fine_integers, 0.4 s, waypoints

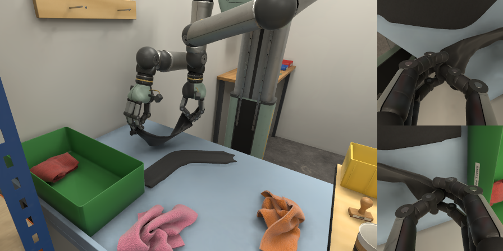R 518 -210 137, 26 0 -96, 96 -7 26, 0, tips 0 -3 142, 23 -2 143, 0 13 148, -23 -1 143. L 320 -103 131, 0 -1 -100, 59 -81 1, 0, tips 0 8 143, 23 3 143, 0 -10 148, -23 2 144. Base. Camera 1044 334 506, -76 -48 -44, -55 83 5
51767,-20988,13725,21557,20077,2906,0,0,-307,14194,2303,-188,14265,0,1312,14829,-2303,-136,14290,32002,-10339,13136,29799,9687,20,37,0,811,14279,2303,329,14288,0,-996,14820,-2303,201,14351,0,0,0

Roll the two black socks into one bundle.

51750,-21251,13681,21651,20088,2858,53,0,571,13721,2303,-196,14255,0,-102,14304,-2303,-71,14272,31933,-10550,13018,29833,9686,35,0,0,-150,13842,2303,211,14344,0,404,14279,-2303,300,14301,-4,4356,-6
